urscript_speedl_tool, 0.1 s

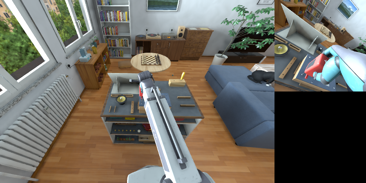R 44 555 615, -2 100 1, 17 0 99, 36, tips 14 19 122, 24 70 123, 7 71 123, -8 29 64, -17 31 56. Base. Camera 879, 0 69 73, 100 0 0

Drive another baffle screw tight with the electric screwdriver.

speedl(in_tool([-0.008, -0.011, 0.029, 0.00, 0.00, 0.00]), a=5)
rq_move(197)
set_thumb([0.000, 0.000, 0.000])
set_index([0.000, 0.000, 0.000])
set_middle([0.000, 0.000, 0.000])
set_ring([0.000, 0.000, 0.000])
set_little([0.000, 0.000, 0.000])
set_base([0.000, 0.000, 0.00])
